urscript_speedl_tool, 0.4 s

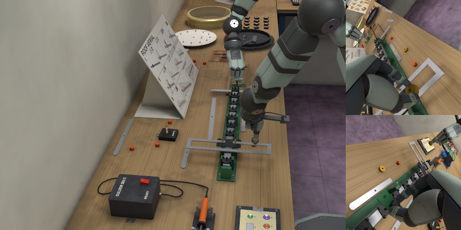R 203 711 1417, -1 100 1, 3 1 -100, 3, tips 13 28 104, 13 50 105, 6 38 53, -9 36 47. L 207 716 1063, 0 100 0, -17 0 -99, 7, tips 13 -25 105, 13 -52 105, 6 -37 52, -9 -37 47. Base. Camera 1638, -2 51 86, 100 5 0

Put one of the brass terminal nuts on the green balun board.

speedl(in_tool([-0.074, 0.275, -0.002, -0.01, 0.01, 0.19]), a=5) # right
rq_move(255) # right
set_thumb([0.000, 0.000, 0.000]) # right
set_index([0.000, 0.000, 0.000]) # right
set_middle([0.000, 0.000, 0.000]) # right
set_ring([0.000, 0.000, 0.000]) # right
speedl(in_tool([0.000, 0.001, 0.000, 0.00, 0.00, 0.00]), a=5) # left
rq_move(255) # left
set_thumb([0.000, 0.000, 0.000]) # left
set_index([0.000, 0.000, 0.000]) # left
set_middle([0.000, 0.000, 0.000]) # left
set_ring([0.000, 0.000, 0.000]) # left
set_base([0.000, 0.000, 0.000])
